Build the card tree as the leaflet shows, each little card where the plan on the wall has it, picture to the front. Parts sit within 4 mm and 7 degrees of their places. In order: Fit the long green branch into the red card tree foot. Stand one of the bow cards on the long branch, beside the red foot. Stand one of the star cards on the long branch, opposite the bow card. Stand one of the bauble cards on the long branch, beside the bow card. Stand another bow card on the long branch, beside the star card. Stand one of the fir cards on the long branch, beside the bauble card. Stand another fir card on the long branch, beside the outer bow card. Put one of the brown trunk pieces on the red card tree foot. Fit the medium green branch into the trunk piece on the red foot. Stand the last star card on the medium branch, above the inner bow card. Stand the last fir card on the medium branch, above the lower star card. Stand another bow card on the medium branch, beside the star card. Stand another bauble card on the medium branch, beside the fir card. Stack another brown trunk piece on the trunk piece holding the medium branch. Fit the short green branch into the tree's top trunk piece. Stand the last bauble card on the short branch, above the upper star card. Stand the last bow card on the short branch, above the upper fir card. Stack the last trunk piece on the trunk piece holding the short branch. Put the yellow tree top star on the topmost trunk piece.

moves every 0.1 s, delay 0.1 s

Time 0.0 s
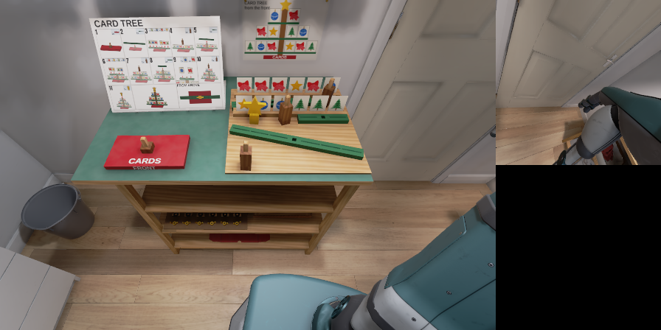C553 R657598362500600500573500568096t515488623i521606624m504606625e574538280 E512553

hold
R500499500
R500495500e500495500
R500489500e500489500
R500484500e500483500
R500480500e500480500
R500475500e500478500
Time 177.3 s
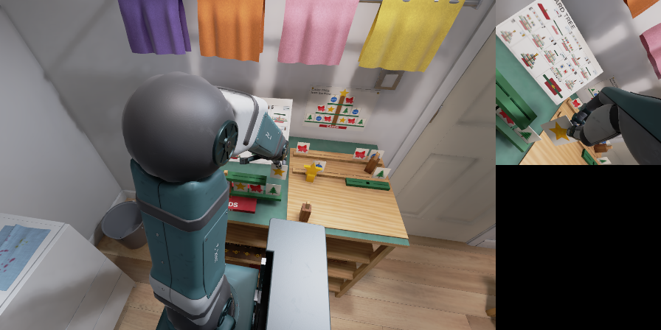C547 R524640385525597503515493599000t517541624i522551626m503551625e485532294 E420547

B571500500
B567500500
B563500500
Rt497515494 B557500500
B550500500
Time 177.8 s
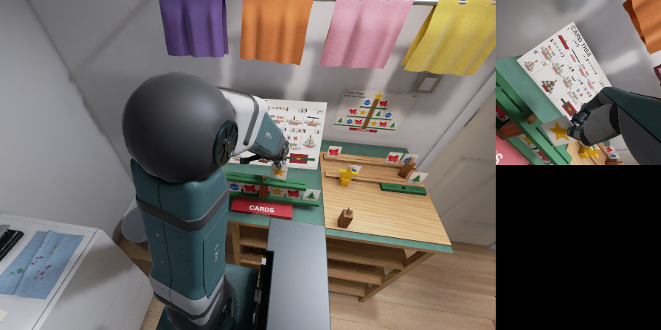C547 R524640385525597503515493599000t517541624i522551626m503551625e485532294 E420547

B542500500
B533500500
B524500500
B514500500
hold
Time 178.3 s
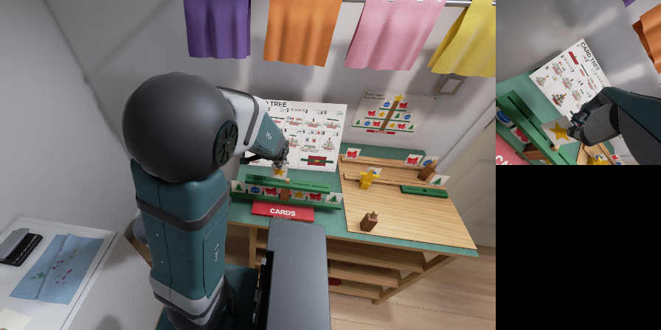C547 R524640385525597503515493599000t517541624i522551626m503551625e483532294 E420547

hold
hold
R499500500500500500500
hold
hold
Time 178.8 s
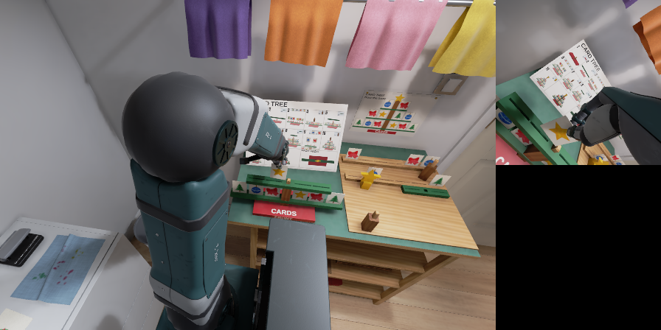C547 R524640385525597503515493599000t517541624i522551626m503551625e482532295 E420547

hold
R496503501504498498500t496515494i498489496m501495498
R492506501507497495500
R491508501507497495500
R493508501506497497500
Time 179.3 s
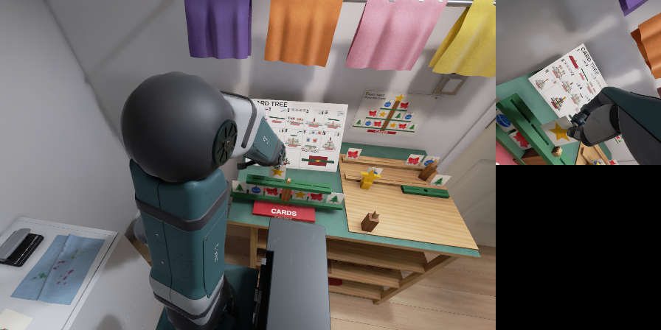C547 R522641385529595510512486598000t516540624i521551626m504551625e482532295 E420547

R496507501
R498505500
R500503500500500500500
hold
hold
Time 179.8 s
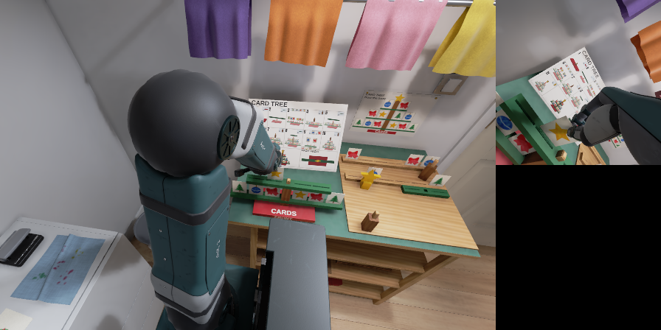C547 R521644386531594514510482598000t516540624i521551626m504551625e482532297 E420547

hold
R499498500
R499495500
R499494500498500501500
R499495501496500502500
R499497501495499502500
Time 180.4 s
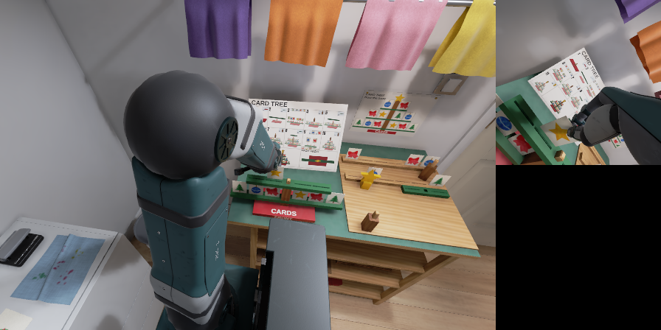C547 R521643386531594514510483598000t516540624i521551626m504551625e482532295 E420547

R499498501495499502500
R499500501
R499502501499500501500
R500503500
hold
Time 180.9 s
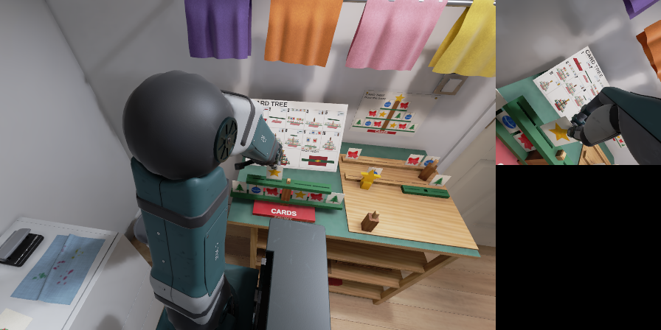C547 R520642386528596507510490599000t516540624i521551626m504551625e482532296 E420547

hold
hold
hold
R500502499
R500503499
R500504500
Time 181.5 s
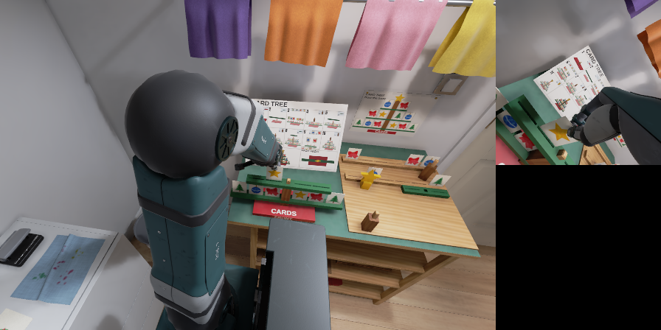C547 R520643386528596507510490599000t516540624i521551626m504551625e482532296 E420547

R500505500
R500506500
R500506500
R500505500
R500504500
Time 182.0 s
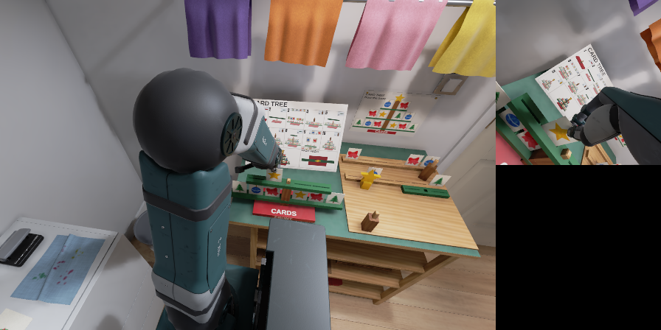C547 R520646386528596507510490599000t516540624i521551626m504551625e483533298 E420547

hold
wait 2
Rt498508497i499494498m500497499
Rt500501500i500499500m500499500
Rt500498500i500502500m500502500
Rt500496500i500507501m500504500
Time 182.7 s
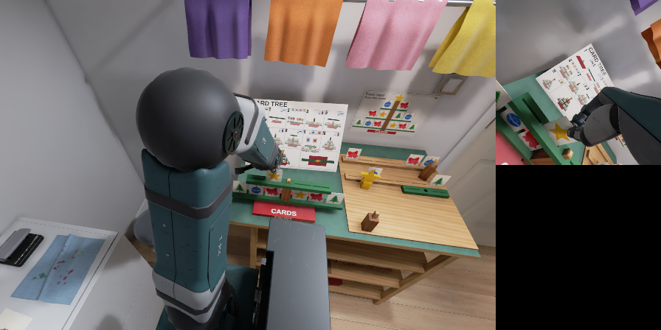C547 R520647386528596507510490599000t516539624i521551626m504551626e483533299 E420547

Rt499490499i500514500m500512500
Rt499488500i500517499m500511500
Rt499493500i500513499
Rt500499500i500503499
Rt500502500
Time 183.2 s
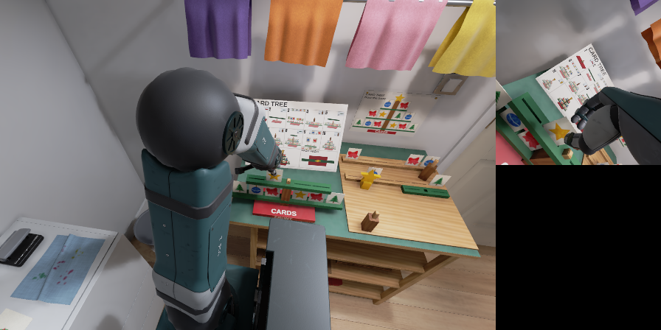C547 R520647386528596507510490599022t515528624i521566625m504563626e483533299 E420547

hold
R500493500
R500480501i500499500
R496479512500500502500
R489493529500500505500
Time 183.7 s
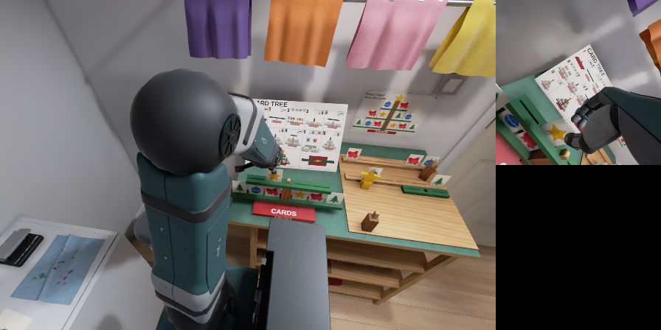C547 R520643386528596507510490599020t515530624i521564625m504564626e482532296 E420547

R485510543499500507500
R484520548499500507500
R483524546499501507500
R482525545499501507500
R481525545499502507500
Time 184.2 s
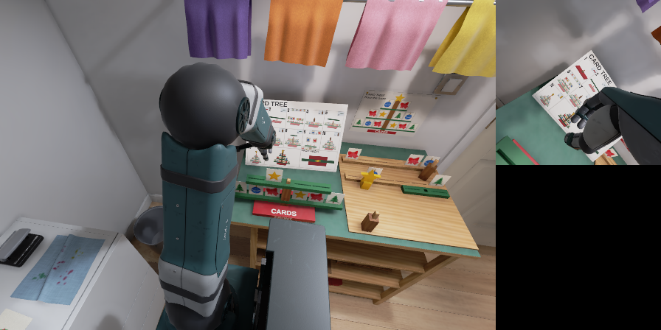C547 R513647406517598505511493599019t515530624i521564625m504564626e485537312 E420547

R482526546499502507500
R482525545499502507500
R482525545499503507500
R484522540499503506500
R487518531500502504500
